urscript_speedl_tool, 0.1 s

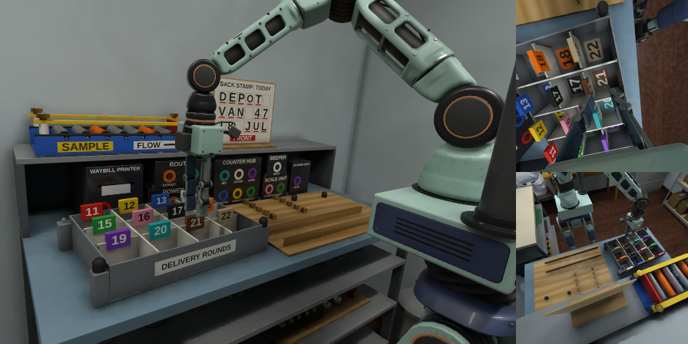R -119 253 707, -1 100 0, 67 0 -74, 37. Base. Camera 1171, 2 23 97, 100 -9 0

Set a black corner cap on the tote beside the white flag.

speedl(in_tool([0.236, -0.050, -0.002, 0.00, 0.00, 0.00]), a=5)
rq_move(187)
set_base([0.000, 0.000, 0.00])
